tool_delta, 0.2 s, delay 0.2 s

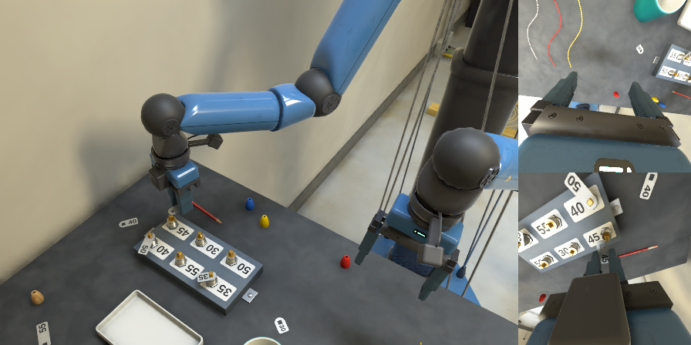R -156 668 630, 2 100 3, -65 -1 76, 18. L 207 576 401, -20 98 -6, -85 -15 50, 94. Camera 1602, 0 68 73, 100 0 0

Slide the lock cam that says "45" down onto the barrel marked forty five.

R502508513499500502482 L500500500
